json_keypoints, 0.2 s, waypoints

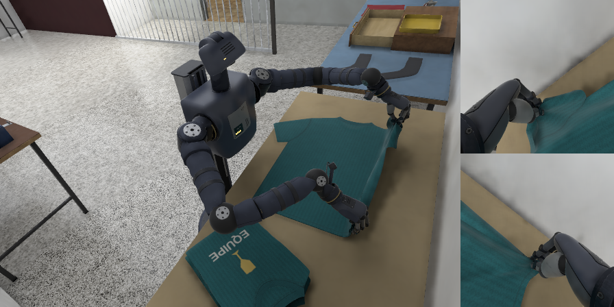R 652 -113 71, 18 2 -98, 98 12 18, 0, tips 14 40 124, 23 53 126, 5 52 126, -13 47 122, -28 49 109. L 635 374 157, 16 1 -99, -99 -5 -16, 0, tips 15 -39 125, 22 -52 126, 3 -48 125, -12 -47 122, -27 -49 109. Base. Camera 751 -745 942, -52 54 -66, 79 59 -15
{"right": {"points": [630.5, -115.8, 189.4, 642.7, -114.5, 69.6, 662.2, -112.2, 73.3], "thumb": [14.1, 40.4, 124.3], "index": [22.6, 52.6, 126.4], "middle": [4.6, 52.2, 126.1], "ring": [-12.5, 47.3, 122.2], "little": [-28.0, 49.0, 109.2]}, "left": {"points": [615.4, 372.1, 275.7, 625.1, 373.4, 155.7, 644.8, 374.4, 159.0], "thumb": [15.1, -39.4, 125.2], "index": [22.0, -52.0, 126.2], "middle": [3.1, -47.7, 125.1], "ring": [-12.4, -47.1, 122.0], "little": [-27.3, -49.1, 109.2]}, "base": [0.0, 0.0, 0.000]}

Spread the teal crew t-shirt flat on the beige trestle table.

{"right": {"points": [618.6, -118.3, 191.0, 633.8, -116.5, 71.6, 653.2, -114.2, 75.7], "thumb": [21.6, 83.2, 97.5], "index": [17.6, 24.7, 111.3], "middle": [4.7, 39.1, 118.1], "ring": [-12.5, 46.9, 122.0], "little": [-27.9, 48.9, 109.2]}, "left": {"points": [585.4, 370.1, 282.4, 598.4, 370.8, 162.7, 618.0, 371.4, 166.5], "thumb": [21.2, -85.7, 96.9], "index": [18.1, -23.2, 110.9], "middle": [5.5, -35.8, 117.7], "ring": [-12.4, -47.8, 121.9], "little": [-28.0, -49.4, 109.1]}}
